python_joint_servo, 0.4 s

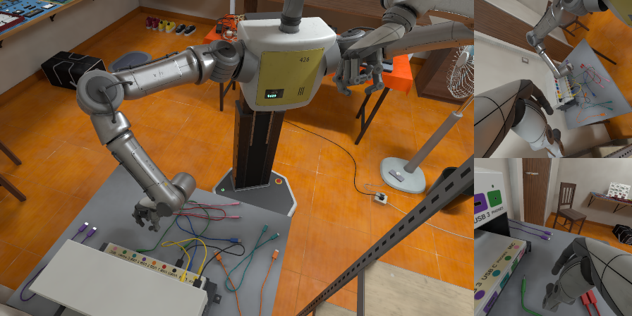R joints 73 82 -113 109 -122 80 10, 424 -552 69, 33 -21 -92, -60 -80 -3, 8, tips 17 34 122, 18 69 124, 7 46 78, -11 43 71. L joints 107 67 -50 135 108 -65 -4, 440 30 568, 51 1 -86, 13 99 8, 17, tips 16 -27 122, 17 -74 123, 7 -47 80, -11 -44 71. Torso joints 774. Base. Camera 879 -369 923, -63 17 -76, 21 98 4
right.servo_j([1.279, 1.427, -1.971, 1.894, -2.126, 1.391, 0.178])
right.gripper.move(0.008)
right.move_thumb(0.017, 0.034, 0.122)
right.move_index(0.018, 0.069, 0.124)
right.move_middle(0.007, 0.046, 0.078)
right.move_ring(-0.011, 0.043, 0.071)
left.servo_j([1.871, 1.162, -0.879, 2.360, 1.877, -1.138, -0.064])
left.gripper.move(0.017)
left.move_thumb(0.016, -0.027, 0.122)
left.move_index(0.017, -0.074, 0.123)
left.move_middle(0.007, -0.047, 0.080)
left.move_ring(-0.011, -0.044, 0.071)
torso.move(0.774)
base.move(0.000, 0.000, 0.000)

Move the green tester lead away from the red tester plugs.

right.servo_j([1.244, 1.323, -1.975, 2.085, -2.031, 1.502, 0.443])
right.gripper.move(0.012)
right.move_thumb(0.016, 0.031, 0.122)
right.move_index(0.018, 0.071, 0.123)
right.move_middle(0.007, 0.047, 0.080)
right.move_ring(-0.011, 0.044, 0.071)
left.servo_j([1.872, 1.162, -0.879, 2.357, 1.879, -1.139, -0.067])
left.move_thumb(0.015, -0.027, 0.122)
torso.move(0.773)
